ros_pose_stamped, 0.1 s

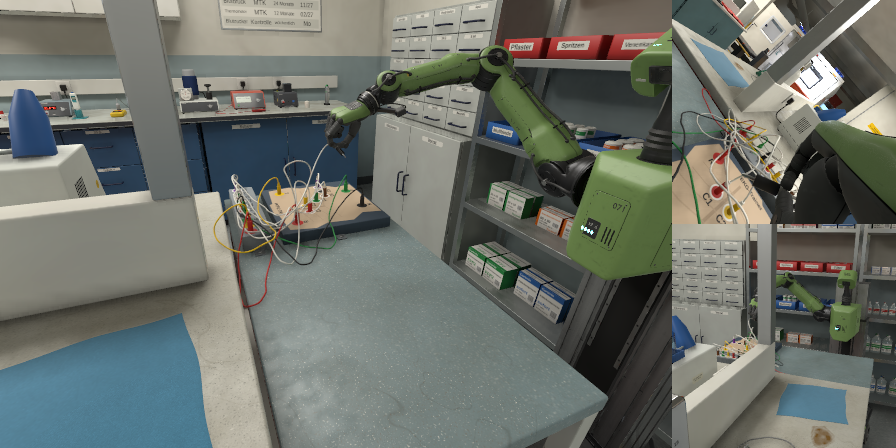R 617 -392 184, 40 -8 -91, 83 46 33, 0, tips 17 37 106, 19 53 107, 7 45 63, -10 42 56. Base. Camera 814 493 411, -20 -87 -45, -97 22 1
pose: {position: {x: 0.6167, y: -0.3919, z: 0.1839}, orientation: {x: 0.515, y: 0.831, z: 0.076, w: 0.197}}
gripper: {position: 0.0000}
thumb: {thumb_x: 0.0175, thumb_y: 0.0366, thumb_z: 0.1063}
index: {index_x: 0.0193, index_y: 0.0526, index_z: 0.1075}
middle: {middle_x: 0.0066, middle_y: 0.0446, middle_z: 0.0632}
ring: {ring_x: -0.0099, ring_y: 0.0425, ring_z: 0.0559}
base: {forward: 0.0000, left: 0.0000, turn_left: 0.000}

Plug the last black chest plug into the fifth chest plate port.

pose: {position: {x: 0.6278, y: -0.4212, z: 0.1771}, orientation: {x: 0.488, y: 0.831, z: 0.042, w: 0.263}}
thumb: {thumb_x: 0.0185, thumb_y: 0.0421, thumb_z: 0.1033}
index: {index_x: 0.0203, index_y: 0.0470, index_z: 0.1043}
middle: {middle_x: 0.0066, middle_y: 0.0447, middle_z: 0.0632}
ring: {ring_x: -0.0099, ring_y: 0.0425, ring_z: 0.0558}
